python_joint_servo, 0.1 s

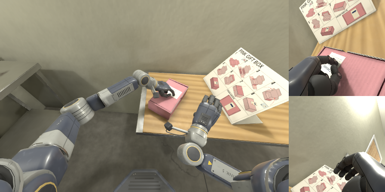R joints 89 40 -141 132 -76 -95 81, 405 -271 969, 73 -50 -47, 39 -26 88, 50, tips 15 14 125, 21 79 126, 4 80 126, -13 80 122, -28 82 110. L joints 8 66 -72 66 73 -51 -18, 552 -123 848, 6 -14 -99, -38 91 -15, 0, tips 33 -78 94, 30 -110 121, 5 -40 64, -10 -38 59, -22 -37 55. Torso joints 507. Base. Head 0 49. Camera 110 -1 1365, 66 0 -75, 0 -100 0
right.servo_j([1.556, 0.700, -2.458, 2.298, -1.323, -1.662, 1.419])
right.gripper.move(0.050)
right.move_thumb(0.015, 0.014, 0.125)
right.move_index(0.021, 0.079, 0.126)
right.move_middle(0.004, 0.080, 0.126)
right.move_ring(-0.013, 0.080, 0.122)
right.move_little(-0.028, 0.082, 0.110)
left.servo_j([0.133, 1.146, -1.253, 1.159, 1.277, -0.897, -0.314])
left.gripper.move(0.000)
left.move_thumb(0.033, -0.078, 0.094)
left.move_index(0.030, -0.110, 0.121)
left.move_middle(0.005, -0.040, 0.064)
left.move_ring(-0.010, -0.038, 0.059)
left.move_little(-0.022, -0.037, 0.055)
torso.move(0.507)
base.move(0.000, 0.000, 0.000)
head.move(-0.001, 0.852)

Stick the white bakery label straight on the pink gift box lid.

right.servo_j([1.555, 0.698, -2.456, 2.297, -1.322, -1.661, 1.418])
right.move_ring(-0.013, 0.079, 0.122)
right.move_little(-0.028, 0.081, 0.110)
left.servo_j([0.160, 1.158, -1.246, 1.121, 1.330, -0.915, -0.389])
left.move_index(0.031, -0.108, 0.122)
left.move_middle(0.005, -0.040, 0.063)
left.move_little(-0.021, -0.037, 0.055)
